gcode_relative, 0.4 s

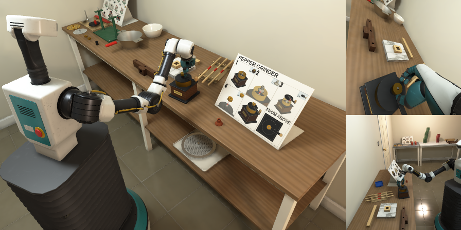R 673 -303 149, 0 0 -100, 94 33 0, 34, tips 14 22 124, 24 71 126, 6 71 125, -10 40 66, -22 39 60. Base. Camera -466 -822 909, 67 37 -65, 43 -90 -7

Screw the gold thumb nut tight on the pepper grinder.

G91 G1 X-16.3 Y9.4 Z0.3 A0.0 B0.0 C0.0 S33.1
M100 (base) -0.1 -0.1 0.0
